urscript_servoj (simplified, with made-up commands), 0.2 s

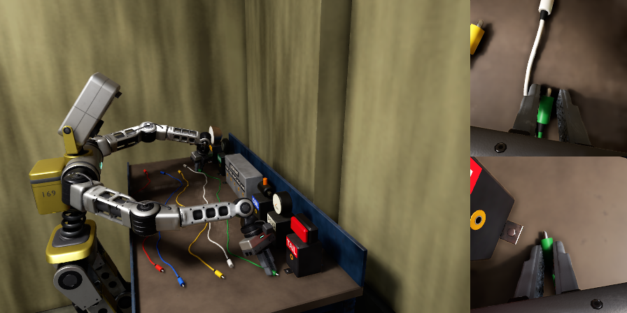R joints 79 49 -77 49 -124 73 -119, 599 -546 15, 27 -42 -87, -84 -54 0, 12. L joints 97 29 -122 45 -86 89 -57, 567 400 15, -15 40 -91, 94 34 0, 20. Torso joints 441. Base. Camera 256 -1379 699, 27 91 -33, 95 -30 -4
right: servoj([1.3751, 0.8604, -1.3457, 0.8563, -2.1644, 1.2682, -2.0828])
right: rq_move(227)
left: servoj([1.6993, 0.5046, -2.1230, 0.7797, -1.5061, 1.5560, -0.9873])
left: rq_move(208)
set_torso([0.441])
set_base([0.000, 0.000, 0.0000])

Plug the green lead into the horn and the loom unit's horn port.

right: servoj([1.3757, 0.8608, -1.3458, 0.8579, -2.1649, 1.2692, -2.0819])
right: rq_move(255)
left: servoj([1.6946, 0.4785, -2.1191, 0.7669, -1.4999, 1.5624, -0.9755])
set_base([0.000, 0.000, -0.0003])
